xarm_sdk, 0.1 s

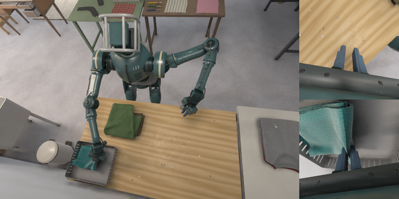R 696 -207 877, 35 -33 -87, 13 94 -30, 8. L 314 398 1032, 25 -25 -94, -85 -52 -8, 18. Base. Camera 694 328 2035, -41 -17 -90, -15 98 -11
right.set_servo_cartesian([695.7, -207.2, 877.4, -160.9, 22.2, 179.4])
right.set_gripper_position(58)
left.set_servo_cartesian([313.9, 398.4, 1031.8, -174.8, -20.1, -60.5])
left.set_gripper_position(135)
base.move(0.0, 0.0, 0.0)

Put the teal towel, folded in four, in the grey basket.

right.set_servo_cartesian([696.0, -203.6, 876.0, -161.6, 22.0, 179.2])
right.set_gripper_position(42)
left.set_servo_cartesian([313.9, 398.5, 1031.7, -174.8, -20.3, -60.6])
base.move(0.1, 0.1, 0.0)
